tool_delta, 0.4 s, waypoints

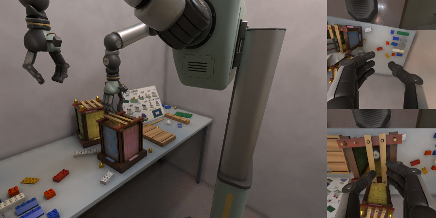R -230 301 791, 1 100 -1, -57 0 -82, 23, tips 0 -22 145, 23 19 146, 0 19 146, -23 20 146. L -379 112 564, 0 100 1, -57 1 -82, 31, tips 0 25 145, 23 -23 147, 0 -23 147, -23 -24 147. Base. Camera 604, 1 34 94, 100 -4 0

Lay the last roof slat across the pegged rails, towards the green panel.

R488455483500500489503t500498500i500502500m500501500r500502500 L500500500500500500499t500501500i500501500m500501500r500500500 B500500500
